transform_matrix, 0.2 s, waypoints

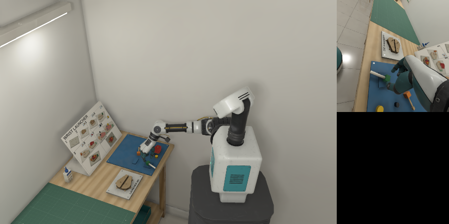R 389 -454 58, 1 0 -100, 75 66 1, 19, tips 15 23 124, 15 70 125, 6 44 74, -10 40 66, -22 40 59. Base. Camera 251 935 1450, 1 -80 -59, -100 -2 1
matrix: -0.664 0.748 0.005 0.389 0.748 0.664 0.004 -0.454 0.000 0.007 -1.000 0.058; gripper: 0.019; thumb: 0.015 0.023 0.124; index: 0.015 0.070 0.125; middle: 0.006 0.044 0.074; ring: -0.010 0.040 0.066; little: -0.022 0.040 0.059
base: 0.000 0.000 0.000

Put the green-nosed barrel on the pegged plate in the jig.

matrix: -0.756 0.655 0.004 0.390 0.655 0.756 -0.006 -0.454 -0.008 -0.002 -1.000 0.058; little: -0.021 0.040 0.059
